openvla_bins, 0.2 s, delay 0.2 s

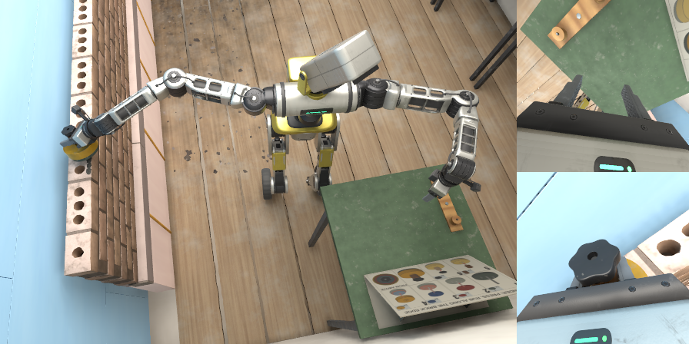R -723 -123 1306, -88 24 40, 11 -73 67, 37. L 629 67 1250, 3 38 92, -63 73 -28, 72. Base. Camera 1401, -3 -38 -92

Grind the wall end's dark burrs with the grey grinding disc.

148 124 130 128 127 128 68 128 128 128 128 128 128 167 128 128 128
